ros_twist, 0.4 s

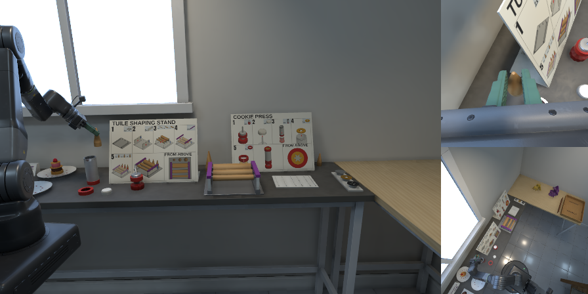R 617 44 237, 44 -54 -72, -82 -57 -7, 20. Base. Camera -598 -701 496, 96 12 -26, 12 -99 -2

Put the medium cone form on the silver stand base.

twist: {linear: {x: -0.082, y: -0.174, z: 0.114}, angular: {x: -0.02, y: 0.00, z: 0.21}}
gripper: {position: 0.000}
cmd_vel: {linear: {x: 0.000, y: 0.000}, angular: {z: 0.000}}
